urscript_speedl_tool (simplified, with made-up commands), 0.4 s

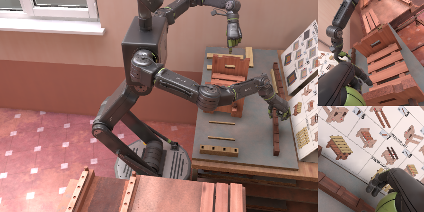R 521 1093 1167, 0 100 0, 97 0 -23, 35, tips 15 22 125, 24 72 125, 6 72 125, -10 40 66, -21 39 60. L 343 941 1559, 1 100 0, 1 0 100, 29, tips 14 -18 123, 15 -79 126, 6 -45 63, -10 -43 56, -22 -42 51. Base. Camera 1972, -3 65 76, 100 4 0

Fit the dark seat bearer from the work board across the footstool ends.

right: speedl(in_tool([-0.002, 0.000, 0.007, 0.00, 0.00, 0.00]), a=5)
right: rq_move(161)
right: set_thumb([0.000, 0.000, 0.000])
right: set_index([0.000, 0.000, 0.000])
right: set_middle([0.000, 0.000, 0.000])
right: set_ring([0.000, 0.000, 0.000])
right: set_little([0.000, 0.000, 0.000])
left: speedl(in_tool([0.001, -0.001, -0.001, 0.00, 0.00, 0.00]), a=5)
left: rq_move(179)
left: set_thumb([0.000, 0.000, 0.000])
left: set_index([0.000, 0.000, 0.000])
left: set_middle([0.000, 0.000, 0.000])
left: set_ring([0.000, 0.000, 0.000])
left: set_little([0.000, 0.000, 0.000])
set_base([0.000, 0.000, 0.000])
